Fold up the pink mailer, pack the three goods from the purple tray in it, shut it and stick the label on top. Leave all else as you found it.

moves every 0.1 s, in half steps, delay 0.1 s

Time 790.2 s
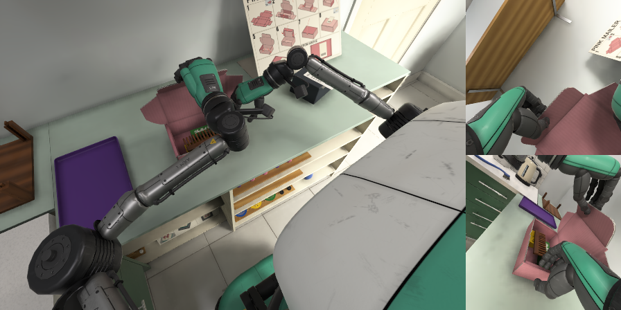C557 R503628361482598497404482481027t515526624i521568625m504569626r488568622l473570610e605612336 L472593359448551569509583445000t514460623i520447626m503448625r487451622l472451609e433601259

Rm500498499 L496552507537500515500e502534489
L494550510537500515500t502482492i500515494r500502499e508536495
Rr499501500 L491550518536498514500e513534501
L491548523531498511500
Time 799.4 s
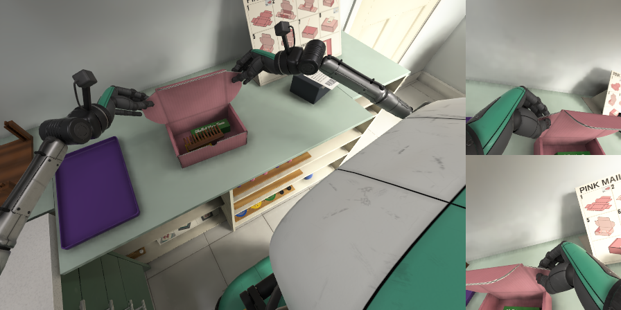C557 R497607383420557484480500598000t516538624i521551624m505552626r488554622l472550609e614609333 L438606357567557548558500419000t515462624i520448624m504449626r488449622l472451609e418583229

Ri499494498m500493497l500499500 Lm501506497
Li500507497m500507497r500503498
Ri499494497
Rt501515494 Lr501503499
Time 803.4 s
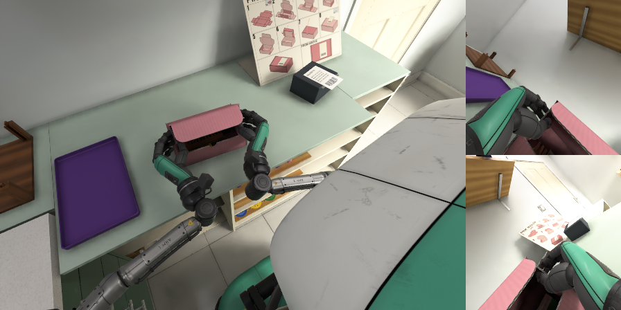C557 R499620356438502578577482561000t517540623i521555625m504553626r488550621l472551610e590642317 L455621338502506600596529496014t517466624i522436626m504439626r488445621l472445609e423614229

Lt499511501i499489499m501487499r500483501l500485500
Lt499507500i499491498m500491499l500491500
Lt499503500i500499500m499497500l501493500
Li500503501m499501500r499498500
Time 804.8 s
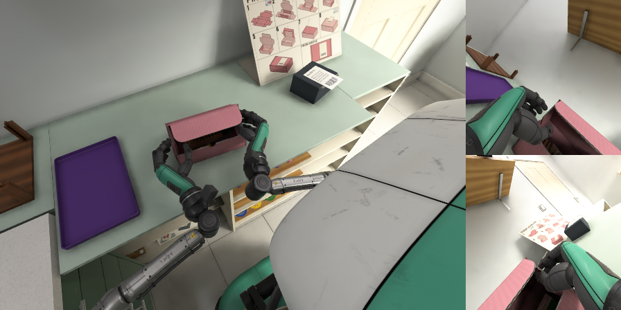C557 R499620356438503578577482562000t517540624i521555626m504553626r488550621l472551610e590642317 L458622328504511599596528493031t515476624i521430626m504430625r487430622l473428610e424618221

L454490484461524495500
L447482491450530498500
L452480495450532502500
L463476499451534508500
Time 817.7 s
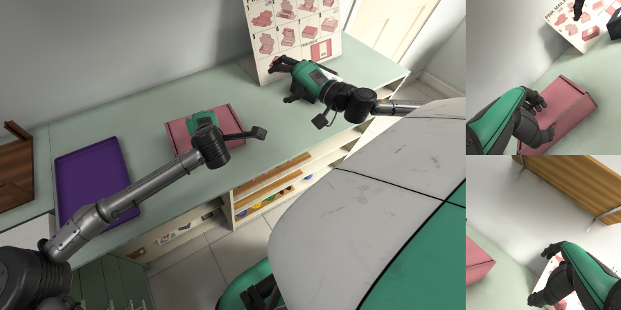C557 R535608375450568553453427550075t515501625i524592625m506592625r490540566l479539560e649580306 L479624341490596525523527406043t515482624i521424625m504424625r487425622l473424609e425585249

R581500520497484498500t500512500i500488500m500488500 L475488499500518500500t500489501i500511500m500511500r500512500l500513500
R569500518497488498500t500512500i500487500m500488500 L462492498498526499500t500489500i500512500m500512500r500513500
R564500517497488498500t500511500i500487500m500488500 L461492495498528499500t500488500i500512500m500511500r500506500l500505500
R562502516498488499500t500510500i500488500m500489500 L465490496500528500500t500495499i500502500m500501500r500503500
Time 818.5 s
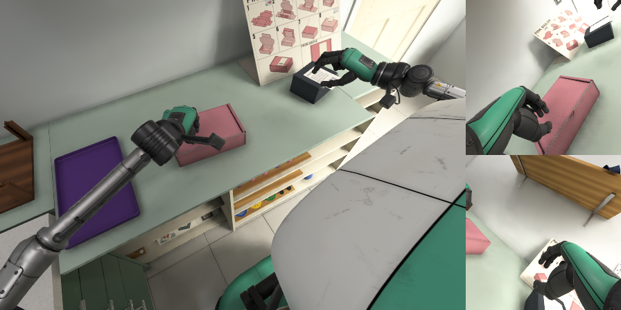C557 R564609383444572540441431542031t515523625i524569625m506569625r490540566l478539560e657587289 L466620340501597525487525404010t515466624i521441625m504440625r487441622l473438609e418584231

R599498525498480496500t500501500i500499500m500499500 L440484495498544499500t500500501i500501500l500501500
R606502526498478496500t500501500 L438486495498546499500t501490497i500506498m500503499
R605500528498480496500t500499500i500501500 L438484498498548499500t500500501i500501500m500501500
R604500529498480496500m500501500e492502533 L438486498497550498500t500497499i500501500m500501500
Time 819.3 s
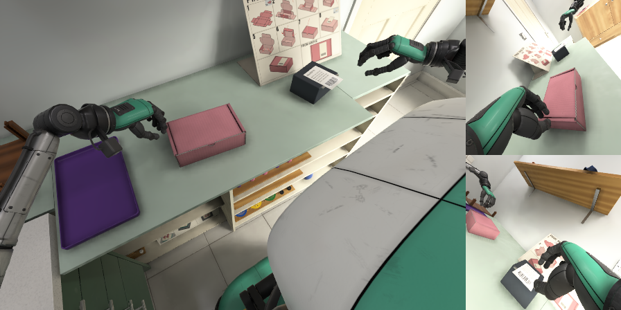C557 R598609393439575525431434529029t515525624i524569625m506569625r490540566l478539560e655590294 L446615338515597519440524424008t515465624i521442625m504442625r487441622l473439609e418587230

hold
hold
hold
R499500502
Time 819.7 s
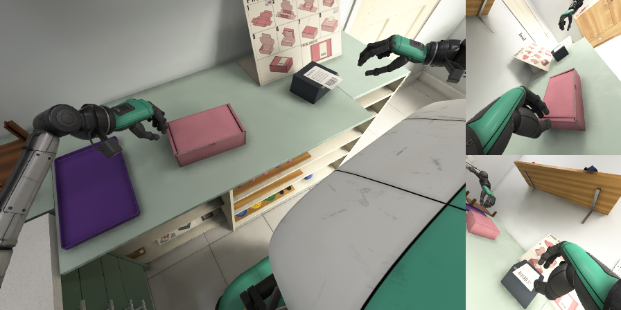C557 R597609393439575525430434529029t515525624i524569625m506569625r490540566l478539560e655590294 L446615337515597519440524424008t515464625i521442625m504442625r487441622l473439609e418587230

hold
hold
R494548506486508524500
R488594512472514546500
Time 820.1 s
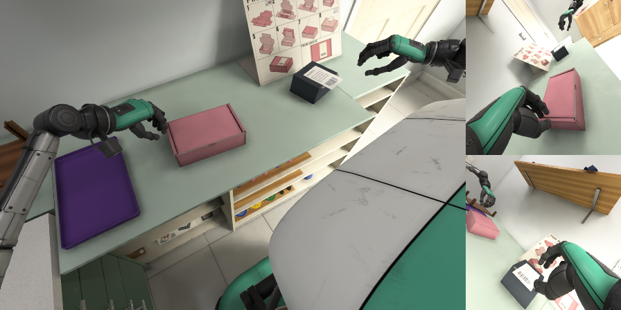C557 R596613393435572523435431533029t515525624i524569625m506569625r490540566l478539560e655590295 L446615337515597519440524424008t515464625i521442625m504442625r487441622l473439609e418587230

R485590517479514543500
R481560516492510528500
R473534514502504515500
R467516513507502509500
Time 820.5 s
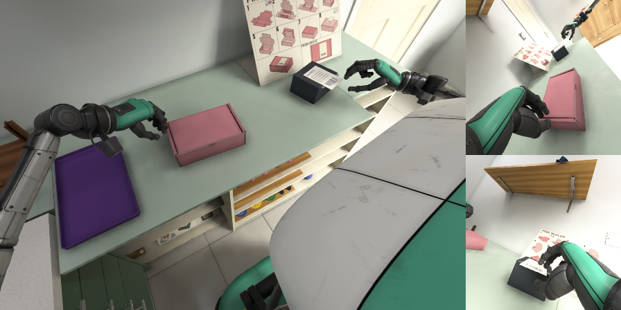C557 R591626396421557521456422544029t515524624i524569625m506569625r490540566l478539560e652591301 L446615338515597519440524424008t515464625i521442625m504442625r487441622l473439609e418587230

R461508514506500506500
R460506516
R475502511502500501500
R492500502
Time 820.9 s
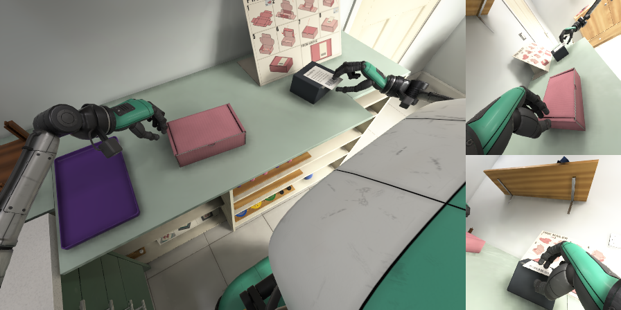C557 R584628399419554523458419542029t515524624i524569625m506569625r490540566l478539560e650591306 L446615338515597519440524424008t515464625i521442625m504442625r487441622l473439609e418587230

hold
hold
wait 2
R500498500
hold
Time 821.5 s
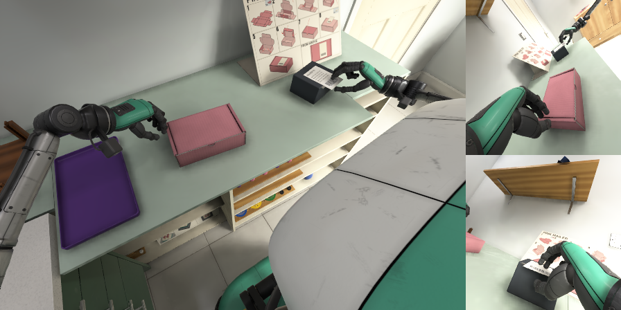C557 R584628399419554523458419542029t515524624i524569625m506569625r490540566l478539560e650591306 L446615337515597519440524424008t515464625i521442625m504442625r487441622l473439609e418587230

R501498498
hold
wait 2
Rt500505500i500496500m500495500
hold
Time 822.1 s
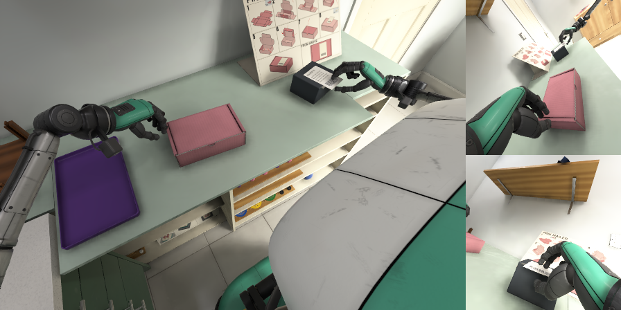C557 R584628399419554523458419542027t515526624i524568625m506568625r490540566l478539560e650591305 L446615337515597519440524424008t515464625i521442625m504442625r487441622l473439609e418587230

Ri500495500m500495500
Rt500504500i500495500m500495500
Ri500495500m500495500
Rt500503500i500495500m500495500
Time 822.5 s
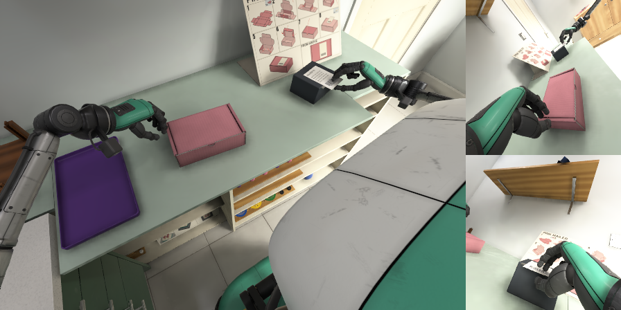C557 R584628399419554523458419542015t515531624i524561625m506561625r490540566l478539560e650591305 L446615337515597519440524424008t515464625i521442625m504442625r487441622l473439609e418587230

Rt500504500i500495500m500495500
Rt500504500i500495500m501500500
Rt500504500i500495500m500501499
Rt500504500i500495500
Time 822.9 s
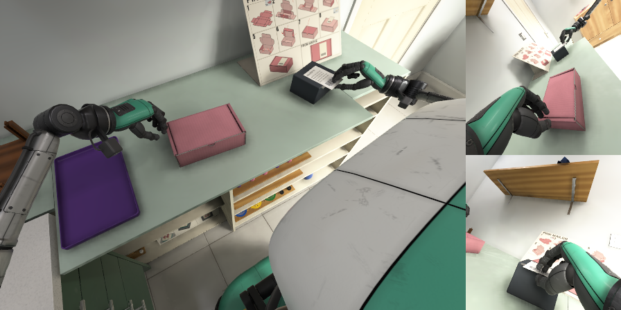C557 R584628399419554523458419542006t515536624i524554626m506560625r490540566l478539560e650591305 L446615337515597519440524424008t515464625i521442625m504442625r487441622l473439609e418587230

Rt500504500i500495500
Rt500504500i500499499
Rt500503499i499497499m500499500
Rt501511496i498493497m500495498r500500498l500501498
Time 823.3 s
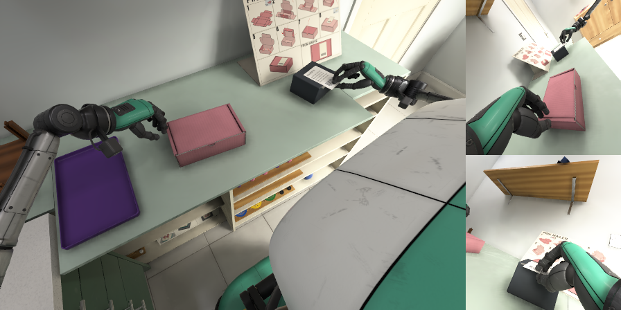C557 R584628399419554523458419542004t515538625i524554626m506560625r490540566l478539560e650591305 L446615337515597519440524424008t515464625i521442625m504442625r487441622l473439609e418587230

Rt502517493i497488496m500492497r500500497l501500497
Rt502519492i497488495m499491496r500500497l501501497
Rt502517493i497487495m499491496r500500497l501501497
Rr500500497
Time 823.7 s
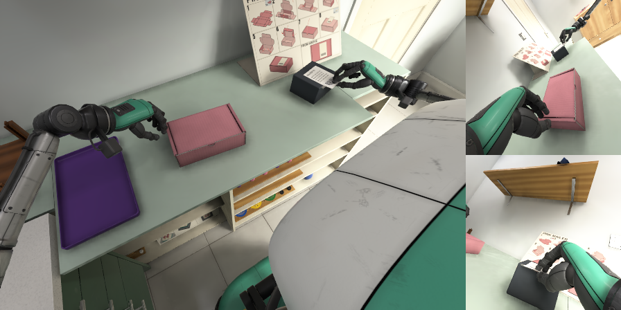C557 R584627399419553523459419541000t515542623i525552626m506558624r490540562l479540555e650591305 L446615337515597519440524424008t515464625i521442625m504442625r487441622l473439609e418587230

Rr500500497l500500498
Rr500501497l500500498
hold
R500496500r500501497l500501498
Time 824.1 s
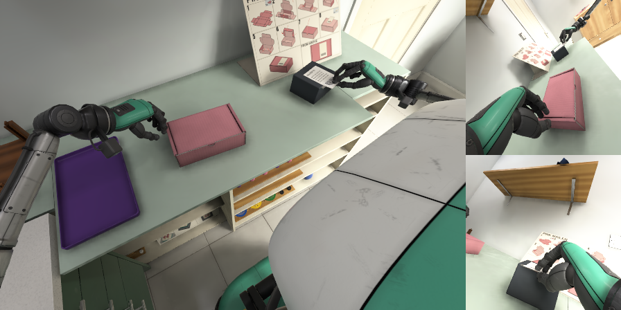C557 R584627399419553523459419541000t515541623i525552626m506558624r490541558l479540553e650591305 L446615337515597519440524424008t515464625i521442625m504442625r487441622l473439609e418587230

R499482502
R496468502
R495460504502500501500t502517493i495487494m500496498r499501499l500501499
R494458506503500502500t501510496i497491496m500499499
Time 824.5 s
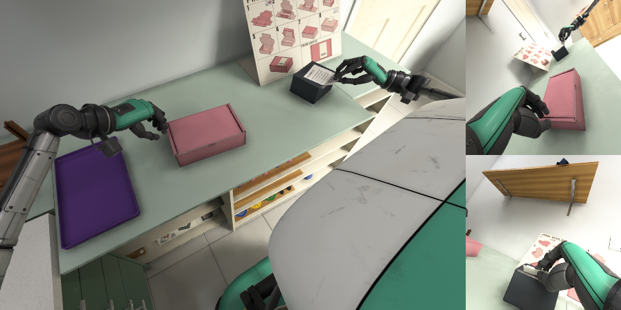C557 R583620400418553524459419541000t515543623i523551625m506556623r490542556l478542551e651591304 L446615337515597519440524424008t515464625i521442625m504442625r487441622l473439609e418587230

R492456509503500502500r500501499
R488456512503500502500m500497499
R487454513502500504500i497492497m500495499
R492452509502500504500
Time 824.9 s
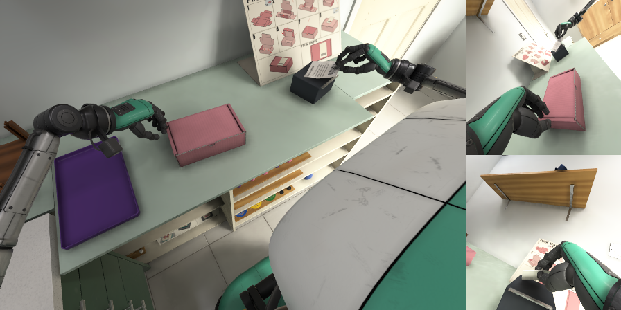C557 R580610402417551525461417539000t515542623i524550625m506557624r490543556l478542551e650590305 L446615337515597519440524424008t515464625i521442625m504442625r487441622l473439609e418587230

R499448502504500505500
R514446488508500507500
R535442472513500510500
R538454471511500509500
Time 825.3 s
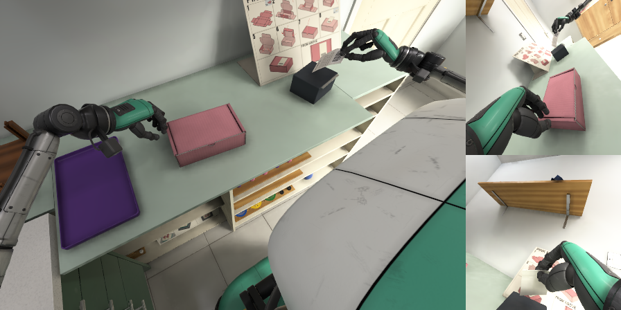C557 R585598399415544528466412534000t515542623i524550625m506557624r490543556l478542551e652590301 L446615338515597519440524424008t515464625i521442625m504442625r487441622l473439609e418587230

R518478485t502511496i497491496m500496498
R504494498501500503500t502510497
hold
Ri498492497
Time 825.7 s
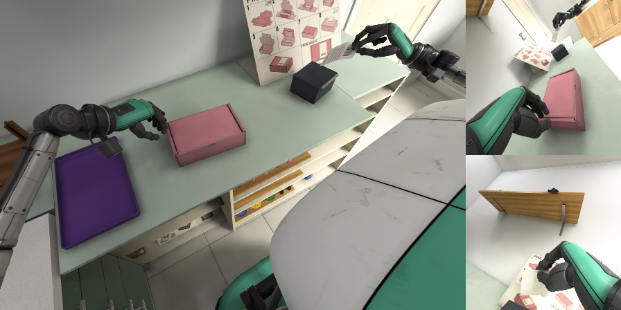C557 R586597398414543528467412533000t514542623i523550625m506556624r490543556l478542551e653591298 L446615338515597519440524424008t515464625i521442625m504442625r487441622l473439609e418587230

R477502491500502500500
R437504474500506500500
R409506462500510500500
R399508458500510500500
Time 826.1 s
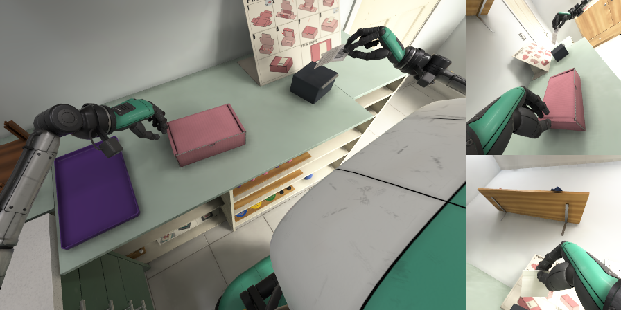C557 R575597394415542532469412534000t514542623i523550626m506556624r490543556l478542551e654592295 L446615337515597519440524424008t515464625i521442625m504442625r487441622l473439609e418587230

R399508458500510500500t503512495i498490495m499495497e501522487
R401508459500510500500t503510496i499491496m499496498e498530496
R407506461500510500500t503511496e493536503
R416508466500510500500t503513495i497490496m500495498e490542508
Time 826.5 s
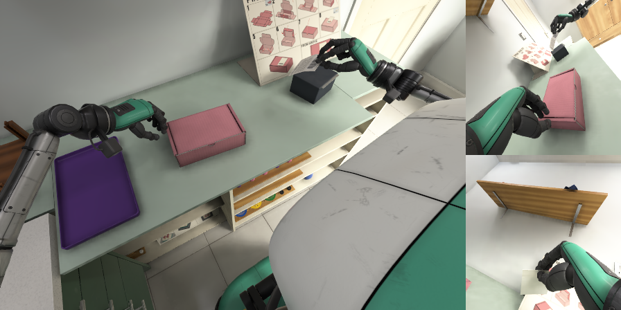C557 R552599383418542539472411537000t515542623i524550625m506557624r490543556l478542551e654598294 L446615337515597519440524424008t515464625i521442625m504442625r487441622l473439609e418587230

R423506468500508500500t503516493i496489495m500493496e484554511
R441506474e484548511
R458502480502502501500i497488495e488524512
R468502483t503513495i497489495m500494498e498488515
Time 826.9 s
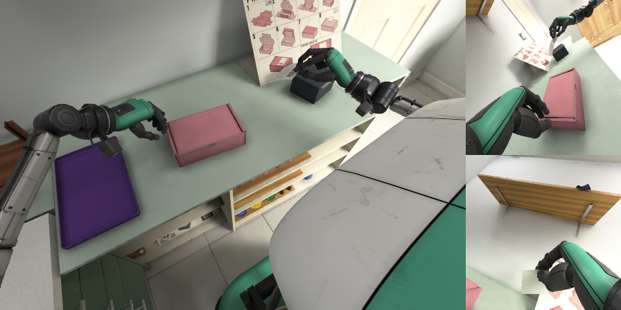C557 R540600378420542542474411538000t515542623i524550625m506556624r490543556l478542551e651606297 L446615337515597519440524424008t515464625i521442625m504442625r487441622l473439609e418587230

R469500486t503509497i497491496m500496499e498472522
R471500490501504498500t502510497e501466522
R471500490
R462502486500506500500
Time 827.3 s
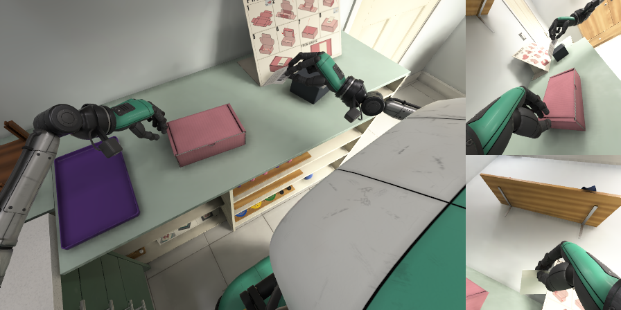C557 R533600375421542544474411538000t515542623i524550625m507556624r490543556l478542551e651599302 L446615337515597519440524424008t515464625i521442625m504442625r487441622l473439609e418587230

R435502475502508501500
R411506465500510500500
R398508460500512500500t503512495i497490496m499495497e429422602 Le500498500
R396508459501512498500t503514494m499493496e411450598
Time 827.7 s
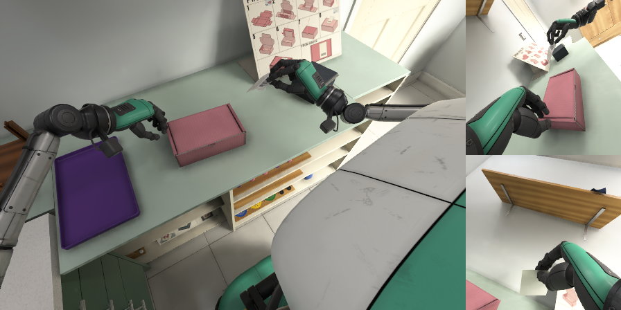C557 R515602367424542550477411540000t515542623i524550625m506556624r490543556l478542551e640583319 L446615337515597519440524424008t515464625i521442625m504442625r487441622l473439609e418587230

R399510458500510500500t504516493i496488495e401476592
R399506458500510500500e389484585
R399508458500512500500i497487494
R399504458502512501500
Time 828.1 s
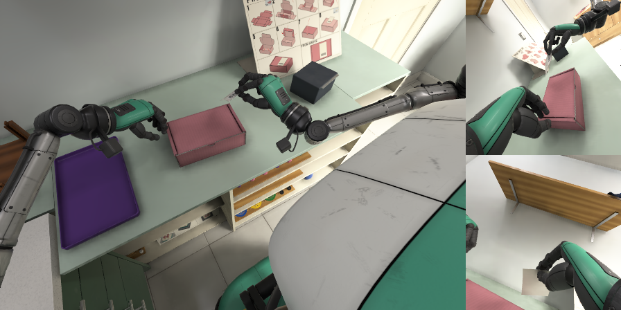C557 R496604359428542555480411541000t515543623i523551626m506556624r490543556l478542551e615579337 L446615338515597519440524424008t515464625i521442625m504442625r487441622l473439609e418587230

R399506458502510501500
R412504464500508500500e379502528
R451502477t502512495i496491496m500495498
R486498492500502500500t502510496m500496498
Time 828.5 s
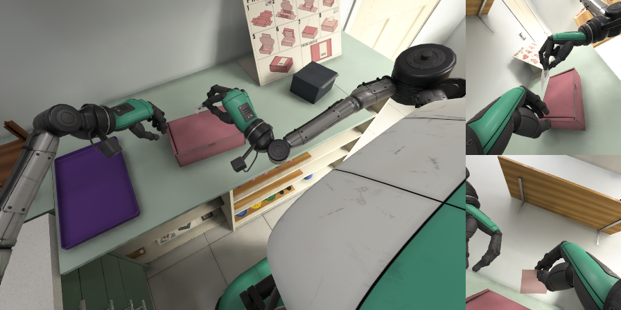C557 R479605351431542560482411542000t515542623i525550625m506556624r490543556l478542551e591579343 L446615337515597519440524424008t515464625i521442625m504442625r487441622l473439609e418586229

hold
Ri497491496
hold
R500500500
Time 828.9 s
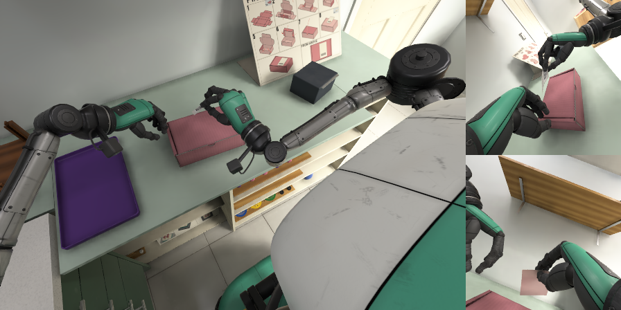C557 R479605351432542560483411542000t515542623i524550625m506556624r490543556l478542551e591579343 L446615337515597519440524424008t515464625i521442625m504442625r487441622l473439609e418586229

R502506501497504505500
R506514501492508514500e492542502
R506518501490512520500e485554502
R505520503491514523500e481556500
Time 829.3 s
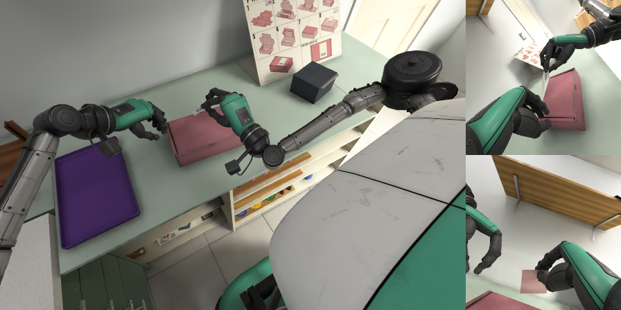C557 R480607352432539562493412548000t515542623i524550625m506556624r490543556l478542551e589586343 L446615337515597519440524424008t515464625i521442625m504442625r487441622l473439609e418586229

R503520502495514525500e482562499
R506520501496514526500t503511496e480564495
R504514500499510518500t503512496e486546496
Rt503510496
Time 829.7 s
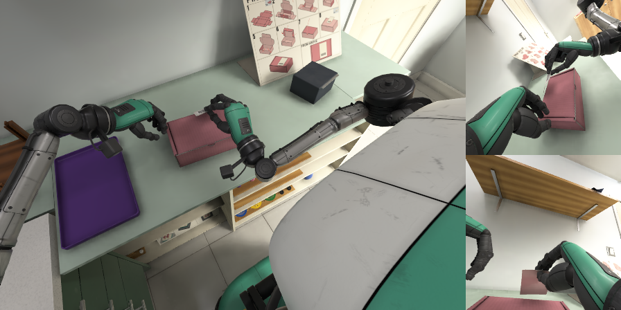C557 R481611352432530566512415551000t515542623i524550625m506556624r490543556l478542551e586598342 L446615337515597519440524424008t515464625i521442625m504442625r487441622l473439609e418587230

hold
R500498500
Lt500498499r500502500
R499508497499502502500e498516496 L501498517497504501500t500494499i500504500m500504500r500506500l500504500
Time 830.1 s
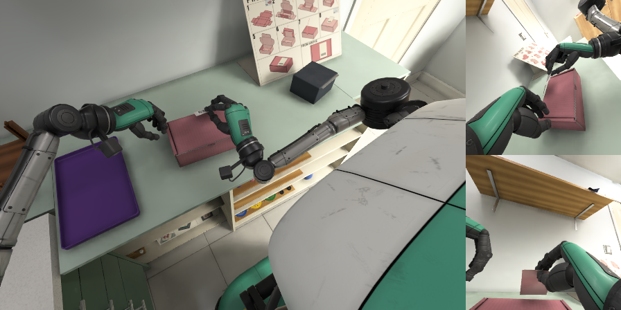C557 R481611352432530567513415551000t515542623i524550625m506556624r490543556l478542551e586598342 L446615338515597519440524424007t515463624i521442625m504442625r487443622l473439609e418587230

R497520493e495534492 L502496539496512502500t500495500
R499526490500502500500e495534492 L511496551495516504500i500505500m500505500r500505500l500505500
R504526486e498532492 L522496553494516506500t500497500i500505500m500505500l500505500
R507522485e503534490 L532494547496514507500i500501500m500501500
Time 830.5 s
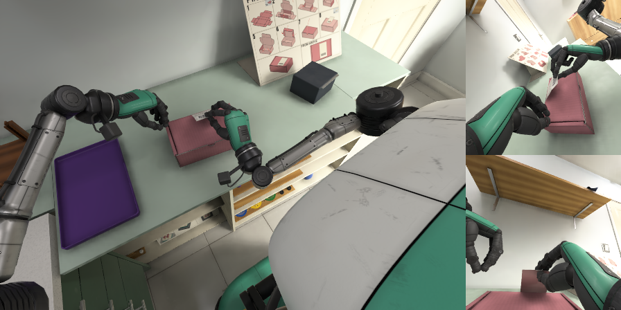C557 R481616350433530568513415551000t515542623i524550625m506556624r490543556l478542551e585605341 L449614349514598513431519430000t515459624i521447626m504448625r487449622l472446609e422585244

R507524485e503532490 L538496541497514505500t501487495i499506497m500502498
R507526485 L546498537497512505500t503475489i499513494m500505497
R504524489 L552498534496510507500
R503526490 L569510532495510509500t502487495i499509497m501503499
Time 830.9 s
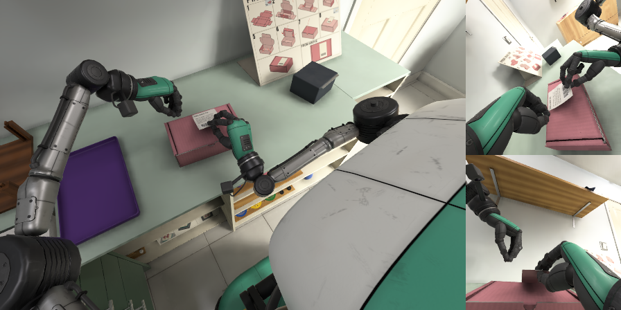C557 R482622347433530568514415551000t515542623i524550625m506556624r490543556l478542551e586610339 L459614357511599509424514436000t515453623i522447626m503449624r487449622l473447609e429584256

R503528490 L587526534495510509500t501498499i499504499m501500500e544492554
R501520494 L579536528496508507500t500501500i500502499m500499501e539498544
R501506498 L550536518498504503500e524508526
L523538509t500499499e511516513
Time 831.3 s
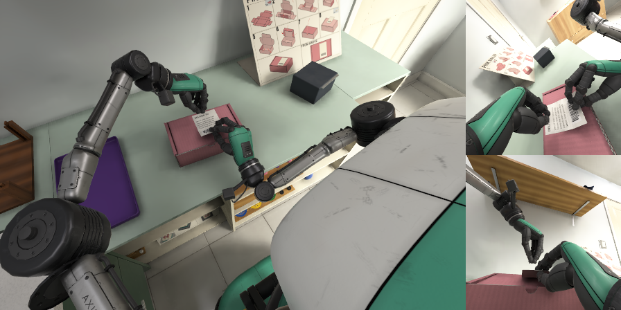C557 R483625346432530568514415551000t515541623i524550625m506556624r490543556l478542551e585612338 L473622362507600505420508440000t515456623i522446625m504448625r487449622l473447609e436584266

L508534502
L504532500
L502530501
L502522501i499502500
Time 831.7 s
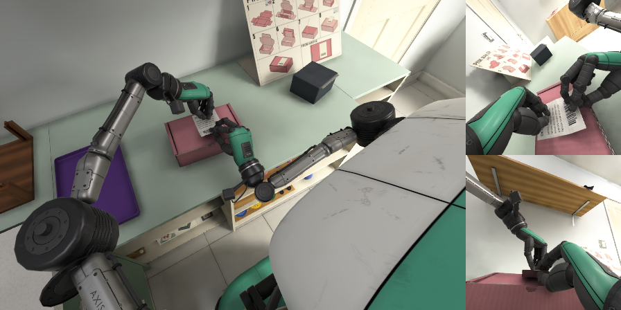C557 R482625346433530568514415551000t515541623i524549625m506556624r490543556l478542551e585612338 L474627363507600505421509440000t515457623i522447625m504448625r487449622l473447609e437587266

Rm499497499 Lt501489497i499506498m500502499
Rt504511497m499496499 Lt503476490i498513495m501506497
Rt504513496i496490496m500495498 Lt506467482i498519491m501509495
Rt504516494i496489495m500494497 Lt506469482
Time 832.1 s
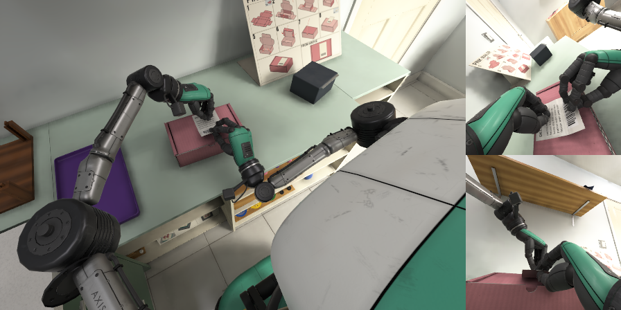C557 R483625346433530568514415551000t515542623i524550625m506556624r490543556l478542551e585612338 L474627363508600505421509440000t513452622i521448625m504448625r487449622l473447609e437587266

Rt504517493i496487494
hold
Ri496487494m499493496 Lt507472484
Rt504515494i496488495m500494497
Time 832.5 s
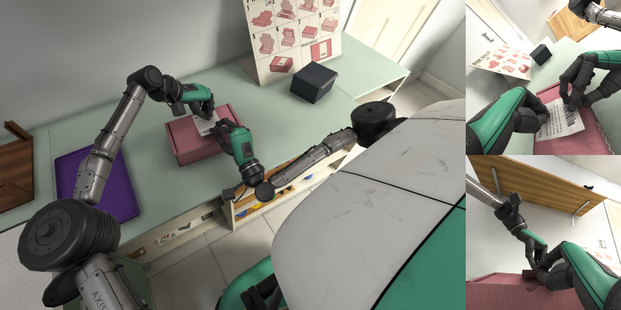C557 R483625346432530568514415551000t515542623i525549625m506556624r490543556l478542551e585612338 L474627363508600505421510440000t513451622i521449625m504448625r487449622l473447609e437587266

Rt502507498i498495498m500497499
Rt499500500i499500500m500501500 Lt506473484i499517492m501508496
Rt500499500i499501500 Lt505481489i500512494m500506497
Rt500498500i500502500m500502500 Lt503489494i501508497m500503499
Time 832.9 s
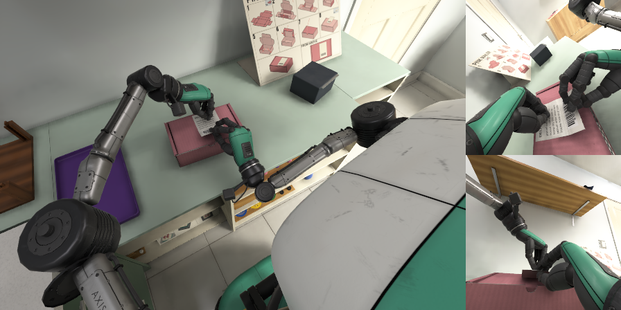C557 R483625346432530568514415551000t514540624i525550626m506557624r490543556l478542551e585612338 L474628363508600506421510440000t513451622i521448625m503448625r487449622l473447609e437587266

Rt501498500i500503500m500503500 Lt502498498i501503499m500501500
Rt501497500i500504500m500504500 Lt500504500i499499501m500498501
Rt501494500i500510500m500504500r500500503l501498503 Lt500503500
Rt502493500i500508500m500502501r500499503l500499503
